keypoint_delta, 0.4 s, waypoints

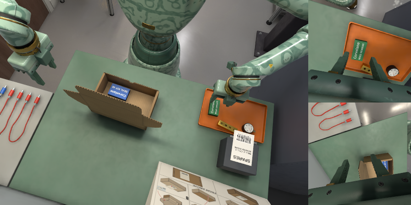R -301 576 302, -3 100 -9, 32 10 94, 56. L 300 732 278, -1 100 -1, 97 1 -23, 55. Base. Camera 1591, 5 94 34, 100 -6 0

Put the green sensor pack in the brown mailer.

R500500500 L499560498500501500499500499
